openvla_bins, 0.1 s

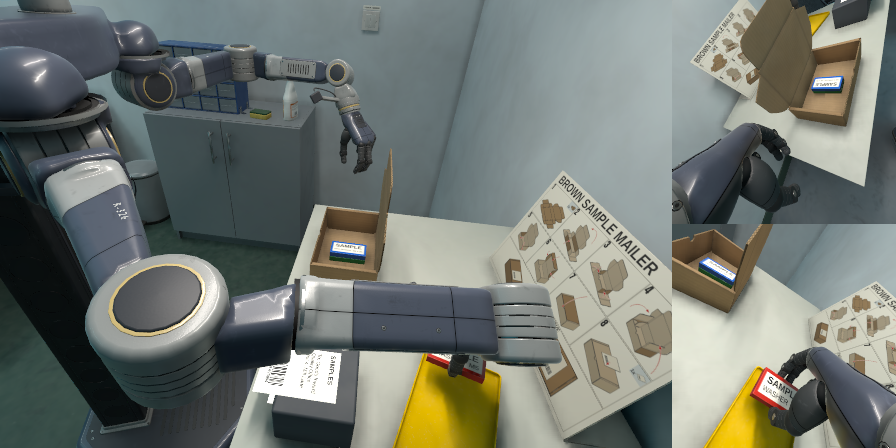R 189 205 515, -6 83 56, 42 -49 76, 40, tips 15 20 124, 24 74 125, 6 74 125, -10 41 57, -21 40 52. L 43 -171 935, -15 76 63, -66 -56 51, 42, tips 15 -18 124, 24 -75 125, 6 -75 125, -10 -40 67, -22 -39 59. Base. Camera 1319, 6 -83 -56

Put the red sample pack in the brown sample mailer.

113 120 126 128 122 124 67 128 128 128 128 128 128 128 128 128 128 128 128 128 129 127 128 128 128 128 128 128 111 128 128 128 128 128 128 128 128 128 128 128 128 128 128 128 128 128 128
